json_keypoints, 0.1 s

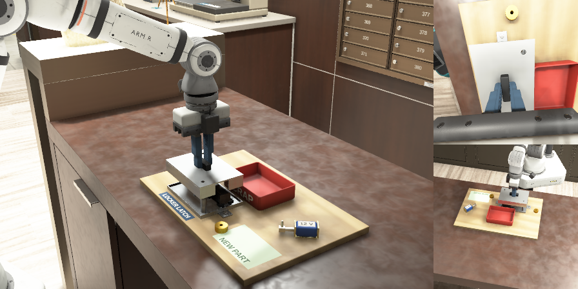R 482 -256 104, -1 0 -100, 92 -40 -1, 13. Camera -272 -832 560, 74 53 -40, 57 -82 -2
{"arm": {"points": [482.6, -256.1, 224.2, 466.5, -249.6, 104.3, 496.9, -263.0, 104.1]}}

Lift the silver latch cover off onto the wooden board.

{"arm": {"points": [499.8, -250.3, 245.5, 489.7, -246.5, 125.5, 508.1, -254.6, 125.4]}}
